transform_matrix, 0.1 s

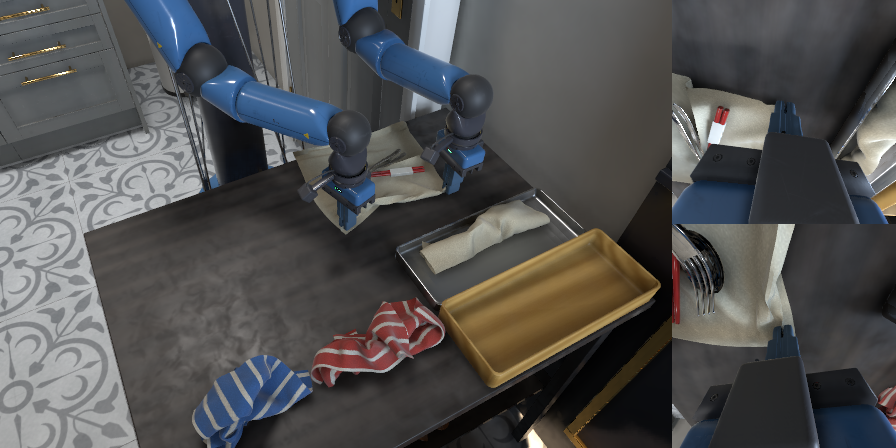R 511 43 14, 0 1 -100, 96 29 0, 2. L 528 280 18, 0 0 -100, 100 0 0, 2. Base. Camera 1104 -284 790, -58 30 -76, 46 89 -1
right matrix: -0.294 0.956 -0.003 0.511 0.956 0.294 0.006 0.043 0.006 -0.001 -1.000 0.014; gripper: 0.002
left matrix: -0.004 1.000 0.002 0.528 1.000 0.004 0.001 0.280 0.001 0.002 -1.000 0.018; gripper: 0.002
base: 0.000 0.000 0.000

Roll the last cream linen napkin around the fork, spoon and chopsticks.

right matrix: -0.235 0.972 -0.002 0.524 0.972 0.235 0.023 0.042 0.023 0.004 -1.000 0.017; gripper: 0.004
left matrix: 0.004 1.000 -0.007 0.532 1.000 -0.004 0.001 0.279 0.001 -0.007 -1.000 0.018; gripper: 0.004
